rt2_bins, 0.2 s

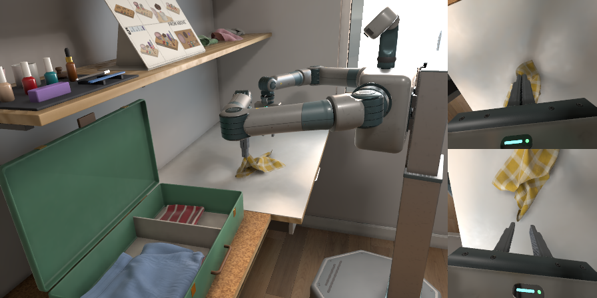R 597 -135 120, 0 0 -100, 99 11 0, 40. L 584 147 119, 0 0 -100, 100 1 0, 2. Base. Camera -114 1412 738, 50 -78 -38, -85 -52 -7

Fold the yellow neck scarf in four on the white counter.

0 119 135 130 129 128 118 175 137 133 135 129 128 144 255 128 128 128
